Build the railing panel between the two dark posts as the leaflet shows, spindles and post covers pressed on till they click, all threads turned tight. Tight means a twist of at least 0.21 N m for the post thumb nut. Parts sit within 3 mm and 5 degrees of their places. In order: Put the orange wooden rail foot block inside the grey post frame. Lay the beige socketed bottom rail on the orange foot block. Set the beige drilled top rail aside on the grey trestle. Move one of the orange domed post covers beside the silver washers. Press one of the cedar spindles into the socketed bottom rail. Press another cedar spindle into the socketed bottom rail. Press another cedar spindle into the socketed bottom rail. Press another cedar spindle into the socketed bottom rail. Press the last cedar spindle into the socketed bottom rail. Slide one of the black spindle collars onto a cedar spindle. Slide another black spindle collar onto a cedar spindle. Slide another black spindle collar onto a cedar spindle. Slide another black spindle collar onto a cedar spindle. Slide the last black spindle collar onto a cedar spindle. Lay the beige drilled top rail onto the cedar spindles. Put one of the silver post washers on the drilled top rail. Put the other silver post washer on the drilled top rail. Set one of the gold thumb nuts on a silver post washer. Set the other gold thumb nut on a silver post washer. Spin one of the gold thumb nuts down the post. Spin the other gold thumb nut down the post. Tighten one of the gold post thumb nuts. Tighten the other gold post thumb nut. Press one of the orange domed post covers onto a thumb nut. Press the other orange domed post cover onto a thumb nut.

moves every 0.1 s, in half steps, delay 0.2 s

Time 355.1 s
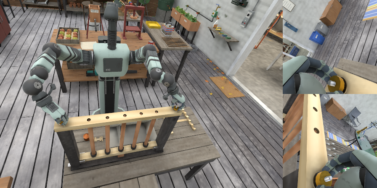C543 R427664362499600499589500455021t512523604i521556605m505556605r492534550e393618444 L577665402499600501402499518021t512476604i520442605m505444604r492466551e531614472

Lr500499498
Rr500501499
Li498508498r500499499
Lr500499499
hold
Rr500501499
hold
R502502504500514500500 L502502504500514500500
R504502503500532500500 L503502501500532500500
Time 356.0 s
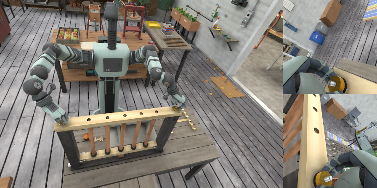C543 R427664362499600499589500455021t512523604i521556605m505556605r492535548e393618444 L577665402499600501402499518021t512477604i520442605m506444605r492465547e531614472

R504502505500544500500 L503502501500544500500t503480493i499509497m499510496r500499499
R505502502500548500500 L500502500500548500500t502477492i499511497m499511496
R505502502500548500500 L500502500500548500500t501474490i499512496m500511495
R505502502500548500500t508526490i497487496 L499502498498550501500t499475490i499513496
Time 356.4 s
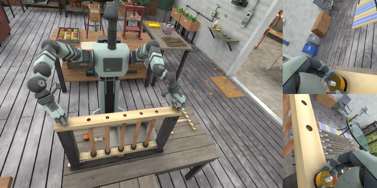C543 R427664362499600499579500439020t510523604i521556605m505556605r492536547e391616446 L578665402500600501407499536020t514477604i519442605m505445605r492464547e535609477

R503502501500550500500 L499500498498550501500t497475490i499514496m500510496
R503502501501550502500 L499500498500550500500
R503502501501540502500t510526490 L498500496500540500500
R503502501500526500500e509498496 L496500497500528500500t494476490
